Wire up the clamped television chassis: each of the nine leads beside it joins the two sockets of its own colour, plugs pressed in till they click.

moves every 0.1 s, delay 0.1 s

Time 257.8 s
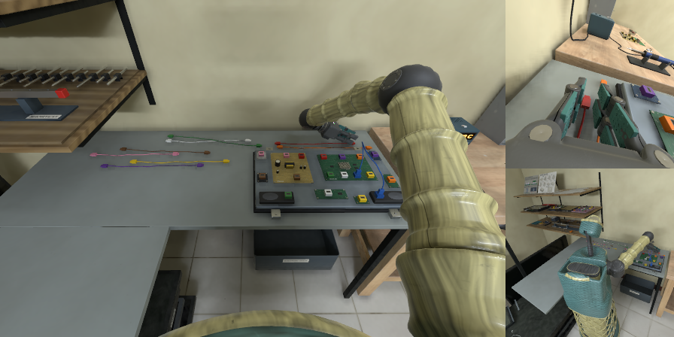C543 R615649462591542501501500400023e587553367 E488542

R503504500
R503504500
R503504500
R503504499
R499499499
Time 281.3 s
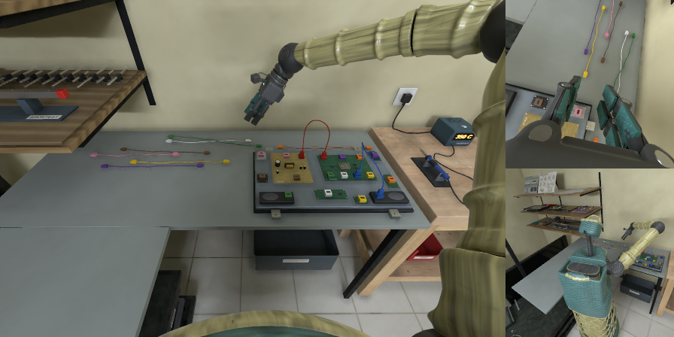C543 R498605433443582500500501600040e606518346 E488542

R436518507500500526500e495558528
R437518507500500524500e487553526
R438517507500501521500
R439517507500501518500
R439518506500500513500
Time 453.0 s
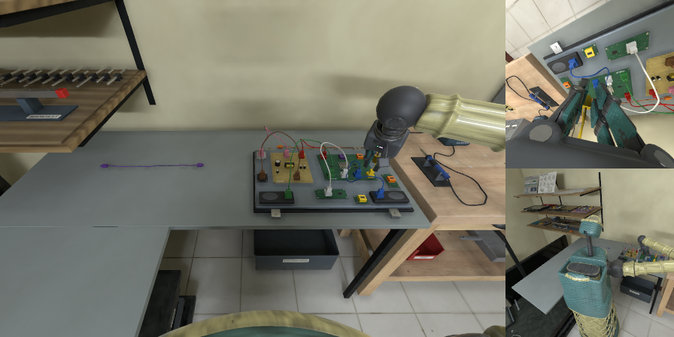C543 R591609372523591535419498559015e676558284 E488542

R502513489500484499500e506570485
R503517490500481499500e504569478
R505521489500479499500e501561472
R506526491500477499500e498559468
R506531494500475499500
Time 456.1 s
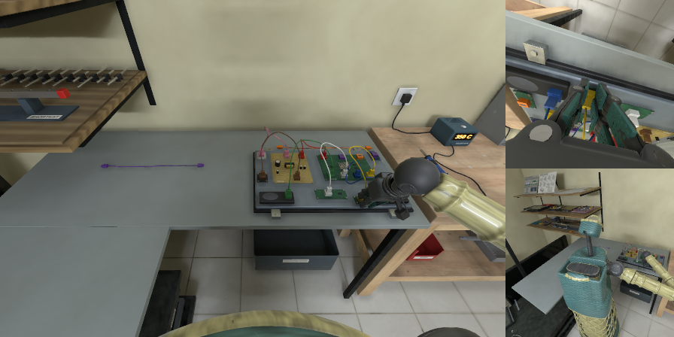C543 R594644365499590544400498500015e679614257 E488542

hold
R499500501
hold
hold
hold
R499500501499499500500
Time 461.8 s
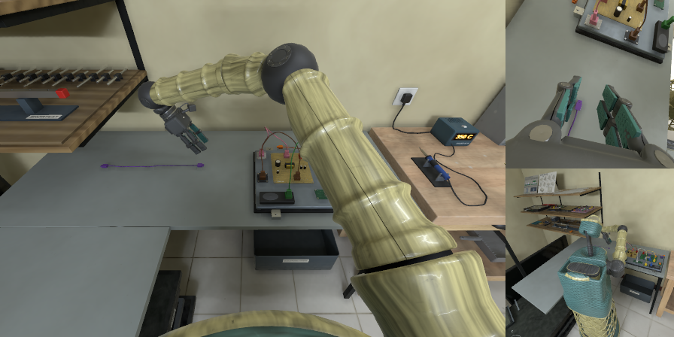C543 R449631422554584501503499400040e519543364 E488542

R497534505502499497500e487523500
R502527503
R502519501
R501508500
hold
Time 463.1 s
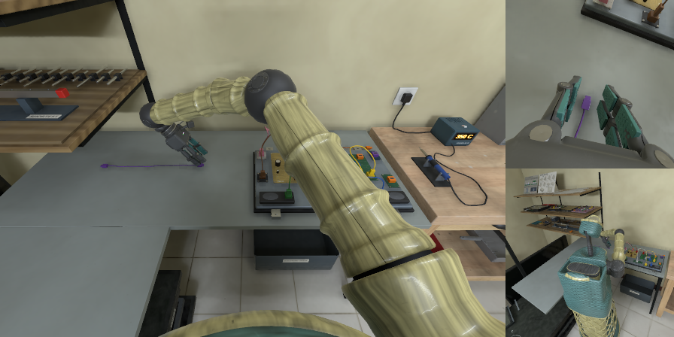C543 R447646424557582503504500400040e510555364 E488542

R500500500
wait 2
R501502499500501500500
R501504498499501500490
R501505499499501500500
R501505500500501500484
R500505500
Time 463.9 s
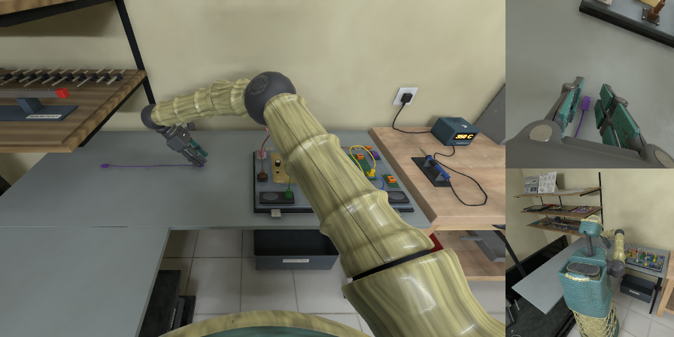C543 R448648424557582501503499400026e510556365 E488542

R500505499
R501506499
R501506500
R501505500
R500505500
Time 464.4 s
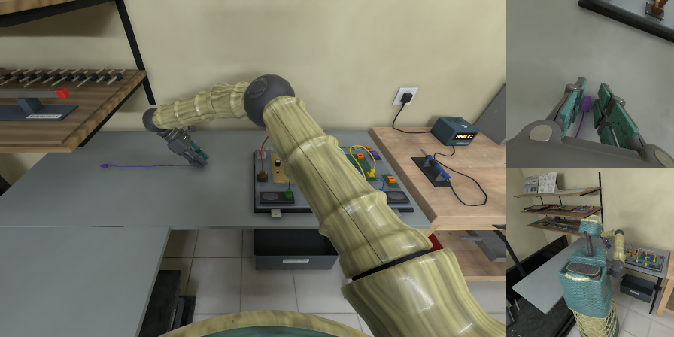C543 R448651424557582501502500400024e510558365 E488542

R500505500
R500500500
hold
hold
hold
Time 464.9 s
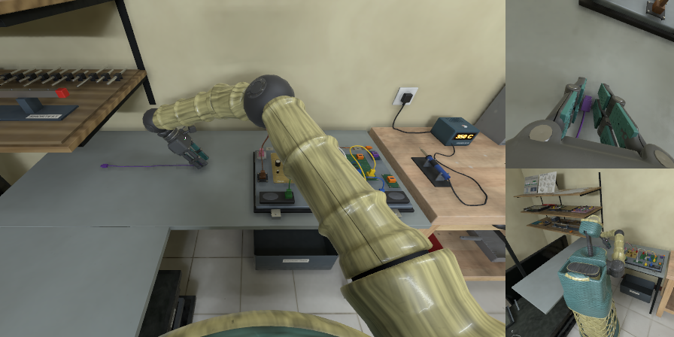C543 R448651424557582501503500400024e510558365 E488542

hold
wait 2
R500500500500500500490
R500500500500500500476
hold
hold
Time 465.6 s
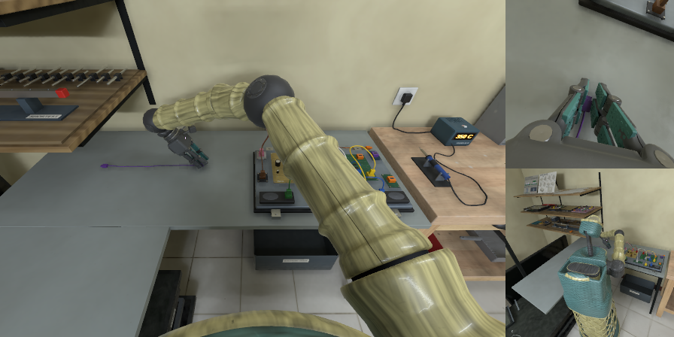C543 R448651424557582501503499400015e510558365 E488542

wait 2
R505488503500499500500
R513478509500498500500
R528482520500496500500e523487505
R542494529500494500500e530492508
R549500536500492500500e535493508
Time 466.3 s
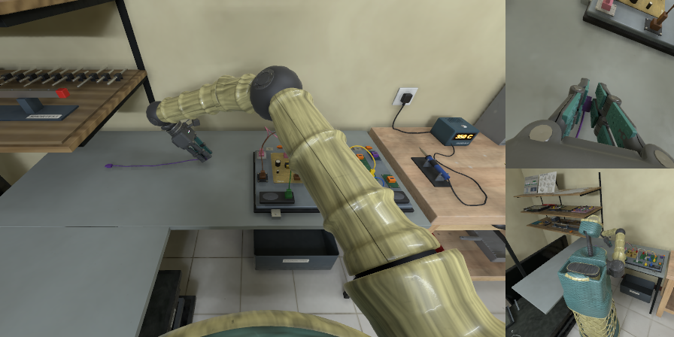C543 R455645428557582503506500400015e515553366 E488542

R550499536501491500500e536494508
R548498534501492500500e534495506
R545499531500493500500e530497505
R537502526500494499500e523500504
R527506520501496499500e516502502
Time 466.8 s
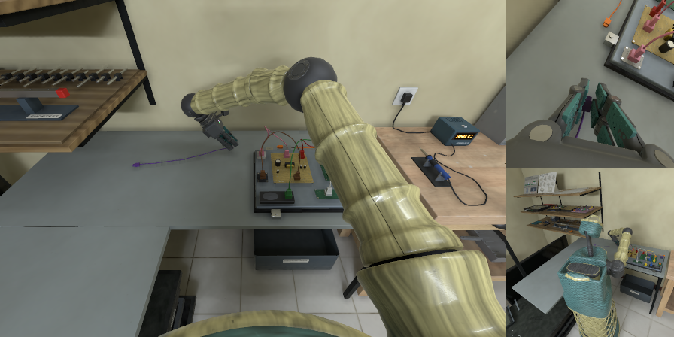C543 R481645447556582511520499402015e533550370 E488542

R515512510501498500500e508507503
R505516503
R501512501500499500500
R500503500500499500525
hold
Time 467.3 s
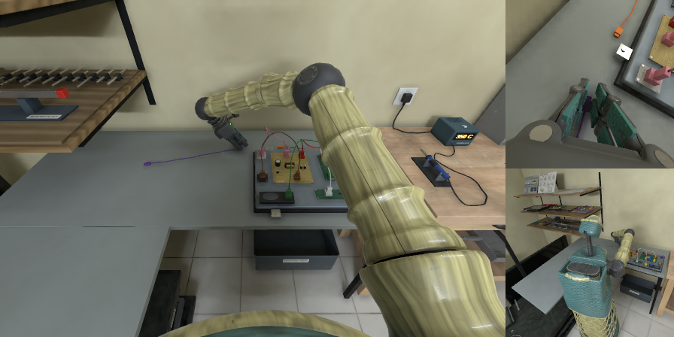C543 R489651452556582514525500403015e538554371 E488542

hold
R499500500
hold
hold
hold
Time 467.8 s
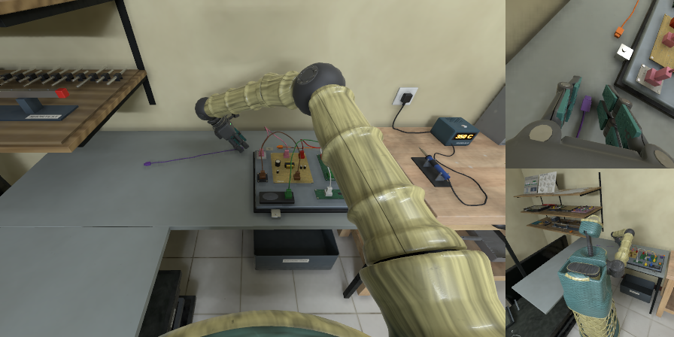C543 R489651453555582514525500403040e538553371 E488542

hold
R497499499502501493500
R494497499504501486500
R491497498504500483500
R492497498504501483500
R494498498504501483500e465517494
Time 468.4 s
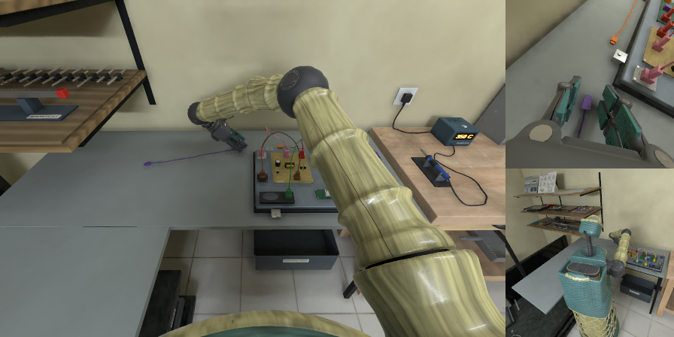C543 R487650452568571517524500403040e527555369 E488542

R494499498504501483500e466519493
R493498498504500483500e467520493
R492497498504500485500
R492494498503500490500
R492491499502500494500
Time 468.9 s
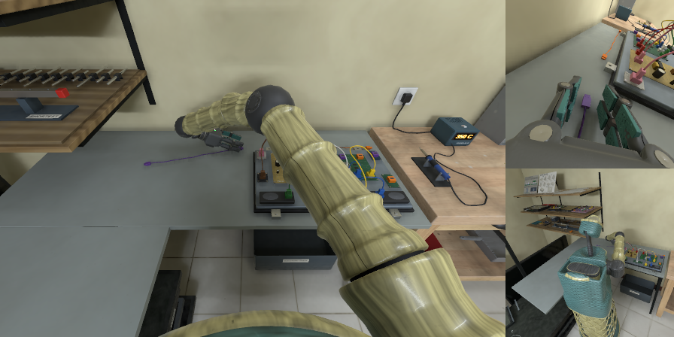C543 R483648451586547520523500403040e509565366 E488542

R494493499
hold
hold
hold
hold
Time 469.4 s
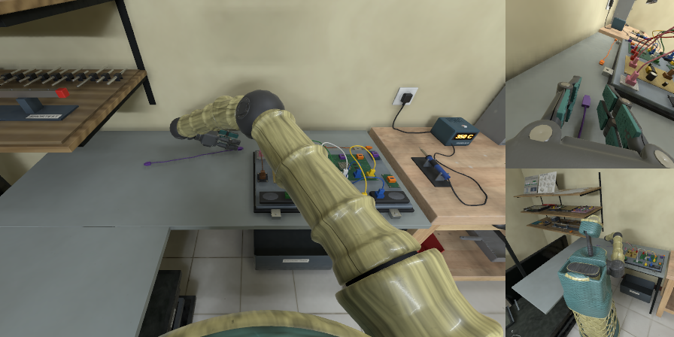C543 R481646451589542521523500403040e505566364 E488542

R500500499
R502502500500501500500
R503504500500501500490
R503505500
R503504501500500500484
R503503501
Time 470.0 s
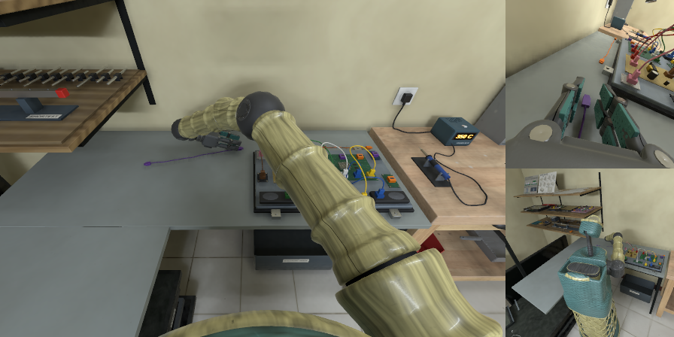C543 R482648451589542520522500402026e505567364 E488542

R503504501
R503504500
R503504500
R504504501
R504505501
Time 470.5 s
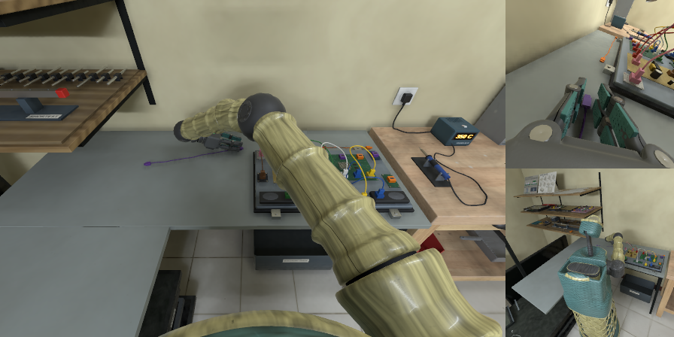C543 R484650452589542520522500402023e506568365 E488542

R503505501
R500500500
hold
hold
R500500499
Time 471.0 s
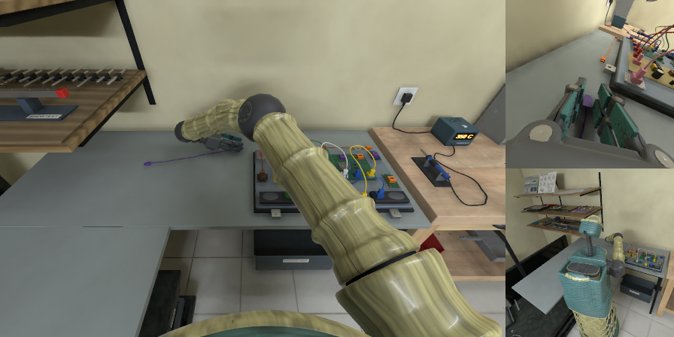C543 R484651452589542520522500402023e506568365 E488542

hold
hold
hold
R500500500500500500477
hold
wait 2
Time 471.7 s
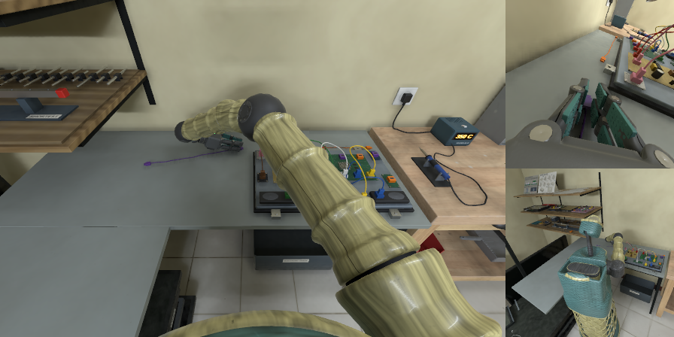C543 R484651452589542520522500402015e506568365 E488542

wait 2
R503484500
R509468502499500502500
R520456506498501508500e533457505
R531453510497501514500e551451507
R539453515496501519500e564450505
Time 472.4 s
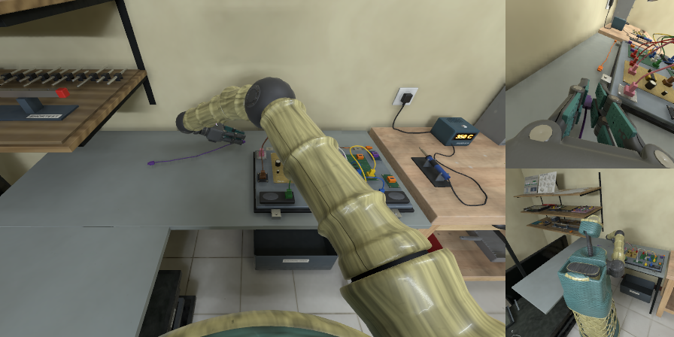C543 R489639453587546519522500402015e513557366 E488542

R544455516495500523500
R545456516494500525500
R545456517494500526500e576471496
R546459517494500527500e576482494
R548460517494501528500e573489492
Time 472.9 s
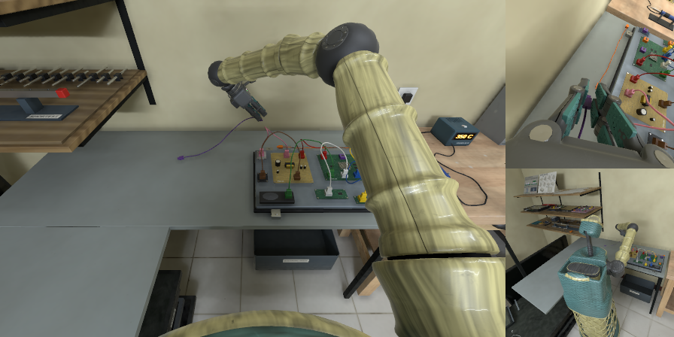C543 R511615462560579513522500402015e551534367 E488542

R549464515494505528500e566499492
R550469512495510527500e559506492
R551478509497514526500e557509490
R553485506499516525500e559512488
R555493501500518524500e564515483
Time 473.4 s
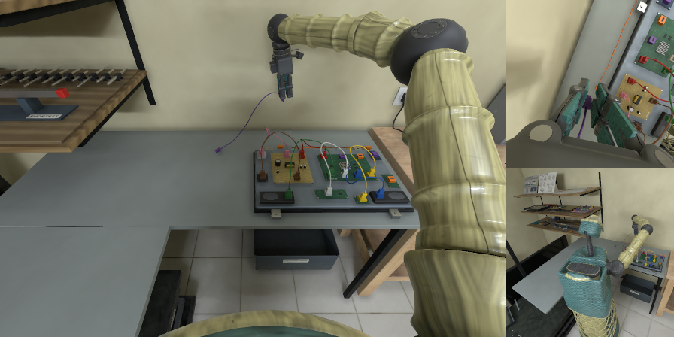C543 R538597469514599501508500400015e586533362 E488542

R555501497501520523500e567517478
R553509494503522522500e569518473
R552515491504523520500e570520466
R551519489506524517500e568522462
R551521488506525514500
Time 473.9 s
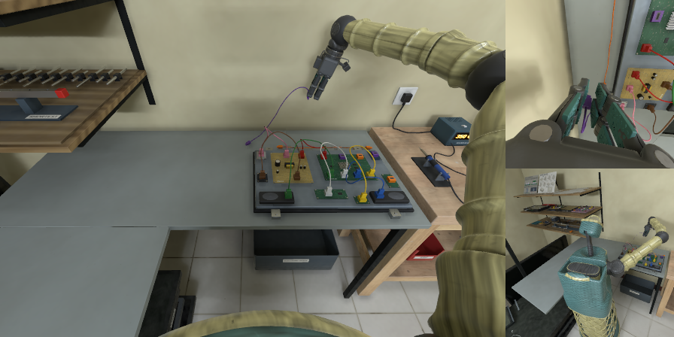C543 R567599467474596508469500405015e622542348 E488542

R552521487504527509500
R553521486502529503500
R553521483500530500500e535508466
R552520480500529500500e533509465
R551519475500529500500e533510461
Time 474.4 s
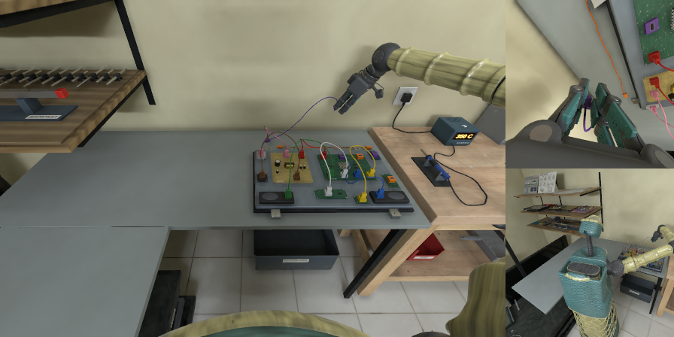C543 R597612459472591531425499434015e649549328 E488542

R551517467500530500500e533513459
R545515457499528500500e534518454
R538512450499526500500e534525449
R531515449499523500500
R524521454499518500500
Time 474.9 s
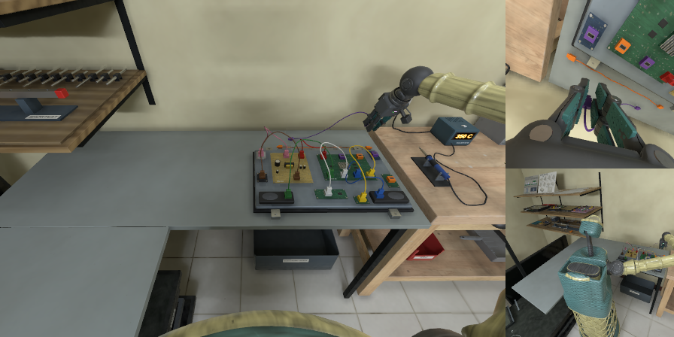C543 R622621439491590542402499481015e668559303 E488542

R514528469499511499500
R505531484499505499500
R500528494
R498522498
R497511499
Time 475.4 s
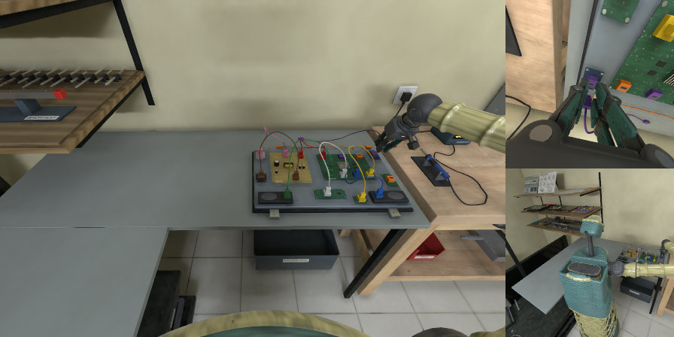C543 R628636425499591542400499500015e673570290 E488542

hold
hold
hold
hold
hold
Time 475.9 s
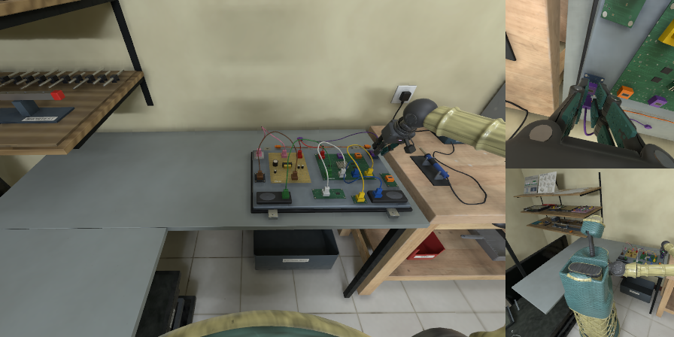C543 R626639424499591542400499500015e671570290 E488542

hold
hold
hold
hold
R501502500
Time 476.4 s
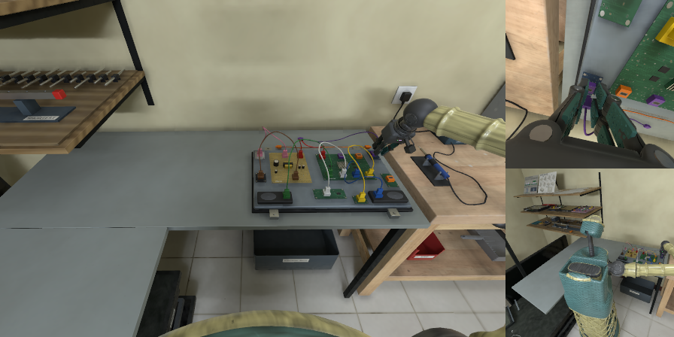C543 R627639425500591542400500500015e672570291 E488542

R502503500
hold
hold
hold
R501501500
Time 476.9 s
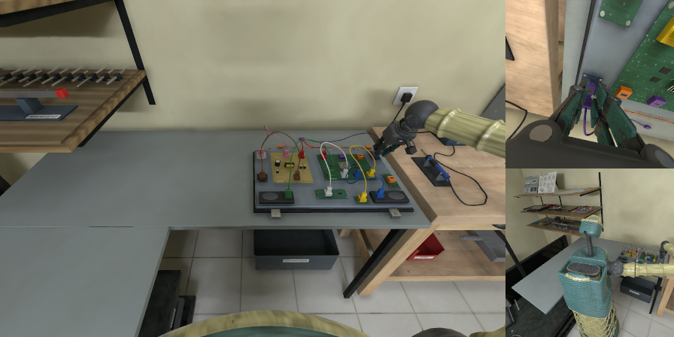C543 R630639425500591542400500500015e675570291 E488542

R501503499
R500504499499500500500
R499504499
R498504500500500500500
R497504499
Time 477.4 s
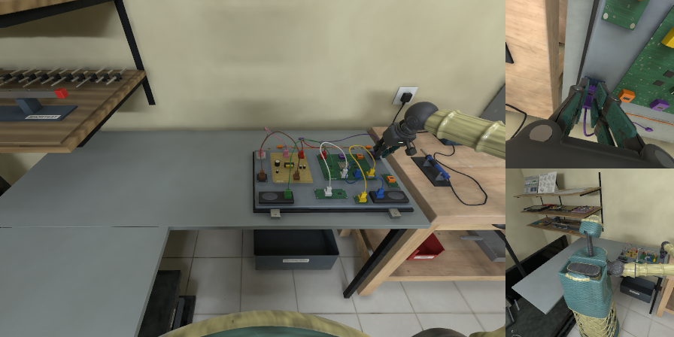C543 R630641425499591541400499500015e674570291 E488542

R497504499
R498507499
R498509499
R498511499
R499514499
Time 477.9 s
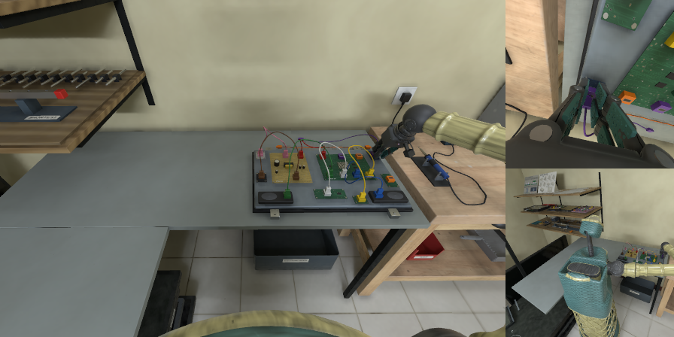C543 R629642425500590543400500500015e674570291 E488542

R500516500
R501502501500500500500
R501501501498500501500
hold
R498501500
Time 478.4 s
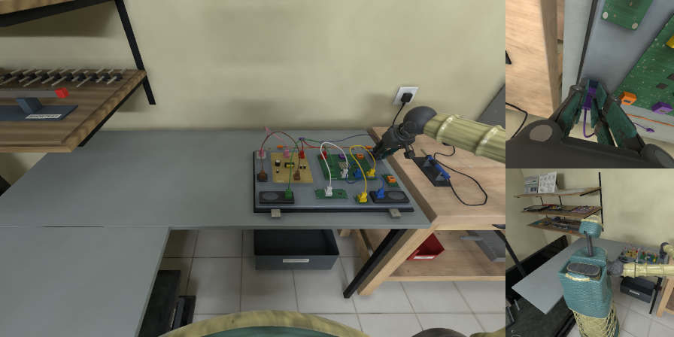C543 R630642425500590543400500500015e675571290 E488542

hold
R499501499
R498501499
R497501499498500501500
hold
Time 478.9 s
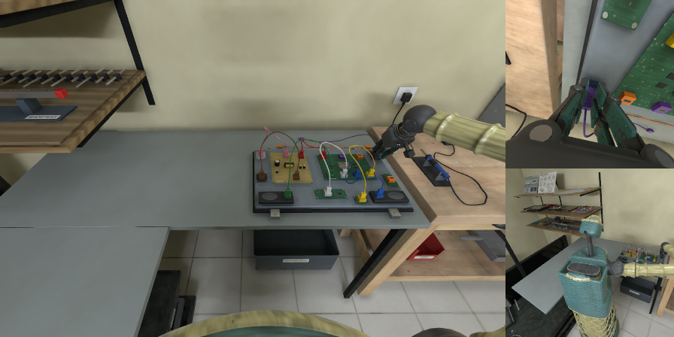C543 R629643425500591542400500500015e674570291 E488542

hold
R500501500
hold
hold
R500502500
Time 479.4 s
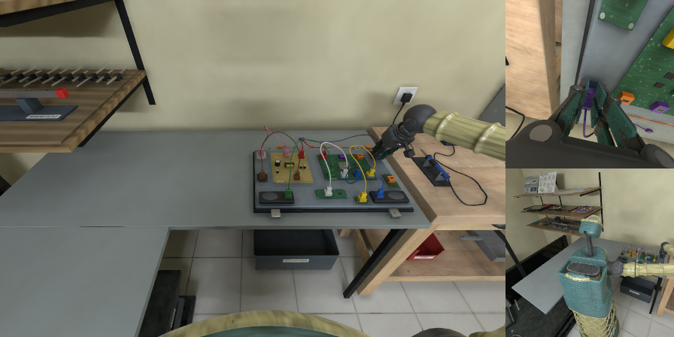C543 R630643425499591541400499500015e674570291 E488542

R500504500
R500506500
R500509500
R501509500
R501509500
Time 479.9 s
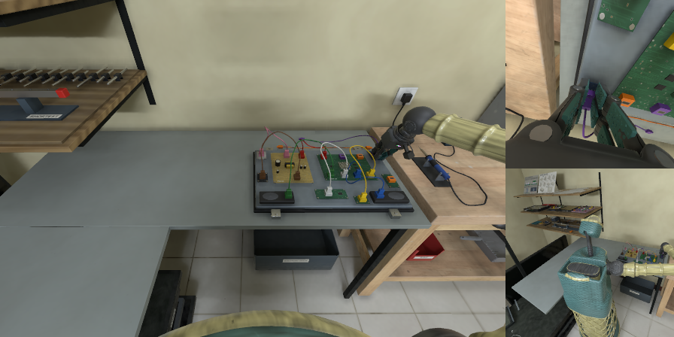C543 R630644425499591542400499500015e675570291 E488542

R501510500
R501512500
R501513501
R501514501
R500502501500500500500
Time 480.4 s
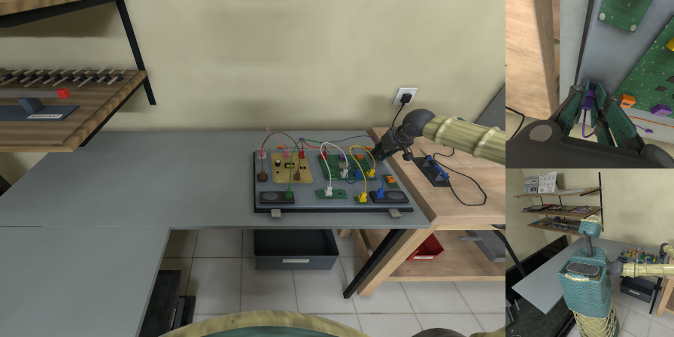C543 R630645426499590544400499500015e675571292 E488542

hold
hold
R500502502
hold
hold
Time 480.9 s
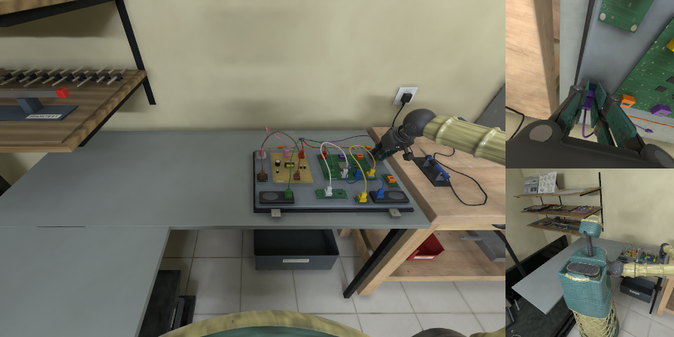C543 R630644425499590544400499500015e675571290 E488542

R500500500
hold
hold
hold
hold
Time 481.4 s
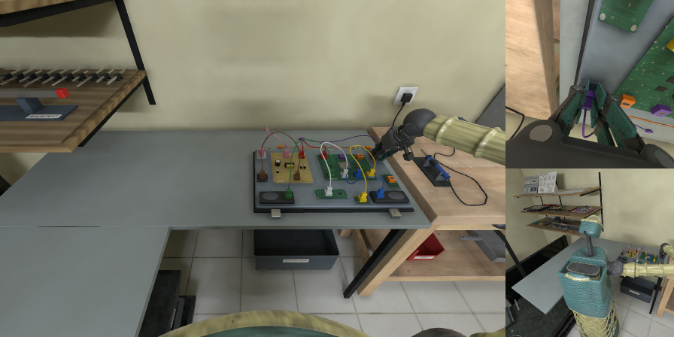C543 R630644425499590544400499500015e675571290 E488542

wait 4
R500500500500500500510
R500500500500500500508
hold
hold
R498494497498500500500
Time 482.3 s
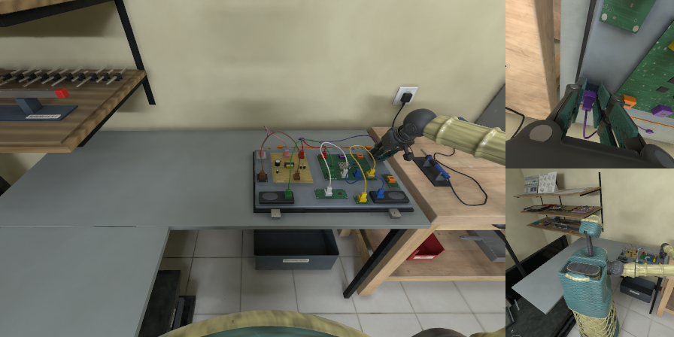C543 R630645425499590544400499500023e675571290 E488542

R498483492492500500500
R499474488485500499500
R498470486479500499500
R496468485474500500500
R495466483471500500500
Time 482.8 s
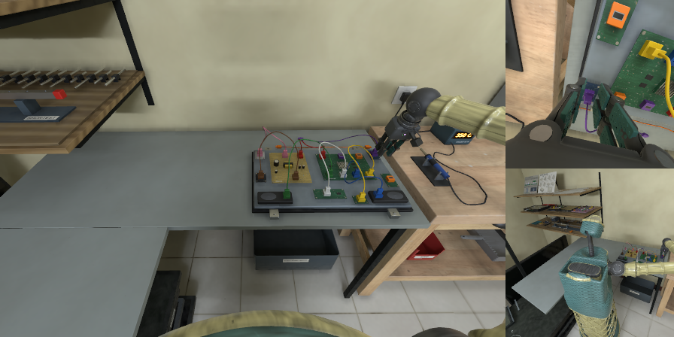C543 R628634419499598520400499500023e670566294 E488542

R488465487473502500500
R473466502478509500500
R461474518482517501517e460470552
R457489529484522502500e455481556
R460503533485524503500e454493554
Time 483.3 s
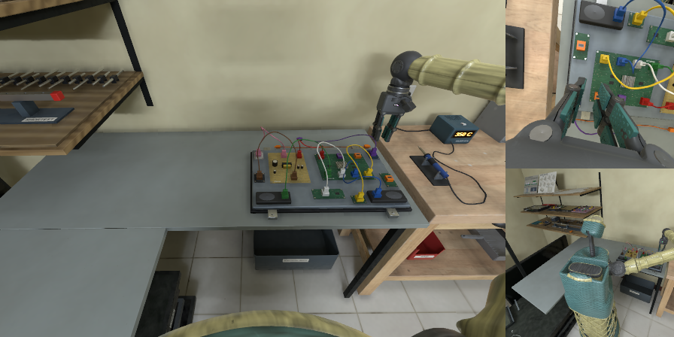C543 R616618421495598479402499519031e653546315 E488542

R465508532486524504500e457504549
R470511530487525506500e462513543
R475513528488525508500e469521535
R480514527489525509500
R484516527490525510500
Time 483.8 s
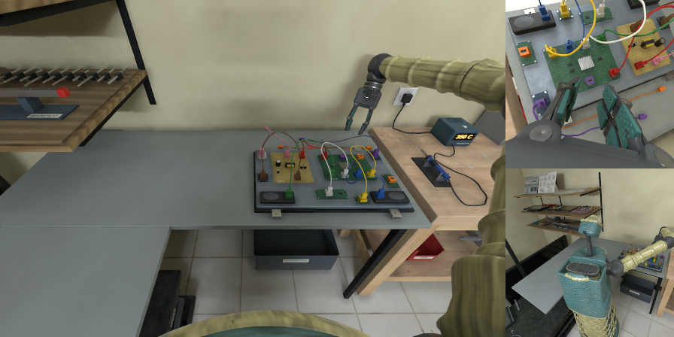C543 R602621438472588462421501561040e635547342 E488542

R482515527491525511500
R477511525492525512500
R475509523493525512500
R475510523494526513500
R476511524496526514500
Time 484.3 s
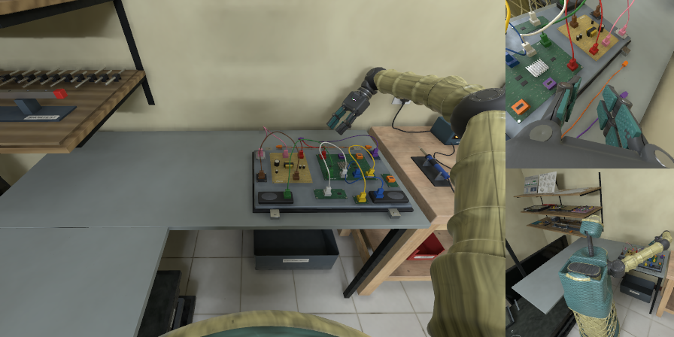C543 R588629453438572470457501590040e622560352 E488542

R478512525497526514500
R479513525498525514500e514522493
R477517524499525514500
R475519520500524514500
R477521512502520512500
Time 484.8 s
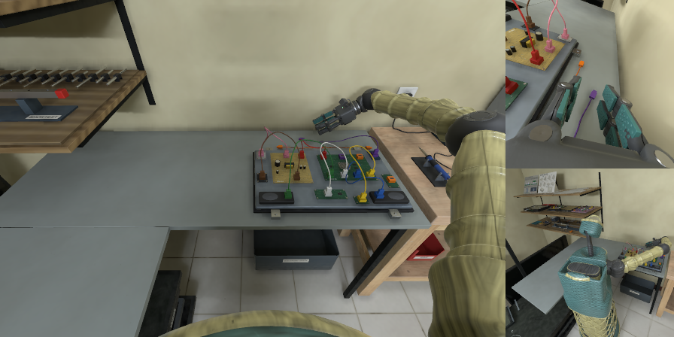C543 R575637467415552501502502600040e626572351 E488542

R482522506502515508500
R486520503502509504500
R491515501501504502500
R496507500501502501500
R499501499
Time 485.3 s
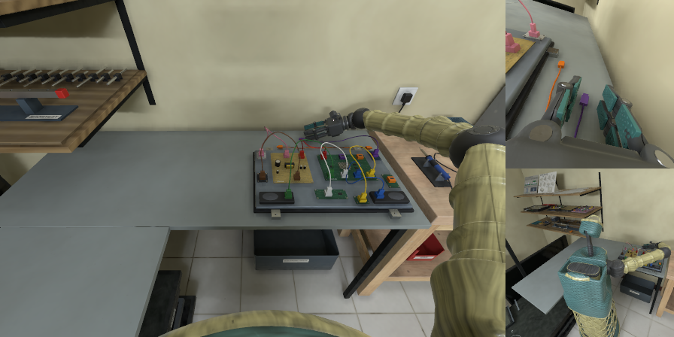C543 R567648470411542518521502598040e631579348 E488542

hold
hold
hold
hold
hold
R498497499
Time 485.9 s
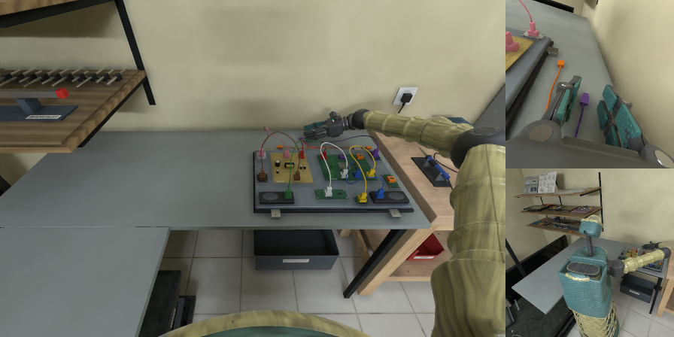C543 R567648470411542519521501598040e632579348 E488542

hold
R499498500
hold
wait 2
R498500499
R496501498
